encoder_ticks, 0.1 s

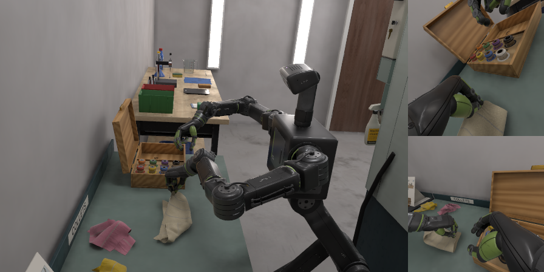R joints 84 77 -78 122 -87 41 -127, 447 -178 190, -4 67 -74, 99 11 4, 26, tips 15 27 125, 23 67 125, 6 67 125, -10 41 66, -22 39 59. L joints 79 27 -87 110 -137 63 -123, 488 -29 66, 12 -8 -99, -82 56 -14, 0, tips 14 -43 124, 23 -45 124, 6 -49 126, -10 -43 56, -22 -42 51. Torso joints 399. Base. Camera 484 1286 792, -7 -93 -35, -100 5 7
3000,2919,1165,3440,1057,2511,603,26,15,27,125,23,67,125,6,67,125,-10,41,66,-22,39,59,2942,2355,1060,3296,489,2764,644,0,14,-43,124,23,-45,124,6,-49,126,-10,-43,56,-22,-42,51,399,0,0,2048

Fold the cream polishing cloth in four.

3000,2919,1165,3441,1056,2511,604,26,15,26,125,23,67,125,6,67,125,-10,41,67,-21,39,59,2952,2371,1069,3313,495,2765,643,0,20,-74,108,18,-32,118,4,-32,115,-10,-43,56,-22,-42,51,399,0,0,2048
